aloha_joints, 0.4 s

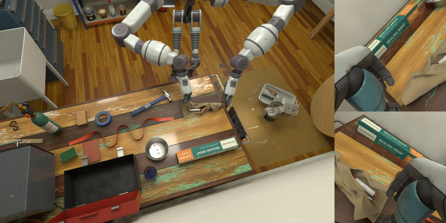R joints 108 41 -85 106 48 -69 60, 789 -79 113, 0 0 -100, 99 17 0, 40, tips 21 28 153, 30 88 154, 6 88 154. L joints -34 139 44 104 63 -37 70, 808 192 121, -1 0 -100, -98 17 1, 40, tips 22 -28 153, 30 -88 155, 6 -88 154. Torso joints 388. Base. Camera 1442 -218 1192, -44 1 -90, 1 100 0
[-0.592, 2.420, 0.767, 1.816, 1.094, -0.643, 1.220, 0.33, 0.022, -0.028, 0.153, 0.030, -0.088, 0.155, 0.006, -0.088, 0.154, 1.880, 0.723, -1.476, 1.851, 0.838, -1.207, 1.055, 0.33, 0.021, 0.028, 0.153, 0.030, 0.088, 0.154, 0.006, 0.088, 0.154, 0.388, 0.000, 0.000, 0.000]

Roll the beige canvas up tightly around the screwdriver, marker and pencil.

[-0.603, 2.431, 0.776, 1.798, 1.113, -0.640, 1.201, 0.35, 0.022, -0.026, 0.153, 0.030, -0.090, 0.155, 0.006, -0.090, 0.154, 1.872, 0.726, -1.479, 1.861, 0.805, -1.200, 1.070, 0.32, 0.021, 0.030, 0.153, 0.030, 0.087, 0.154, 0.006, 0.086, 0.154, 0.387, 0.000, 0.000, 0.000]
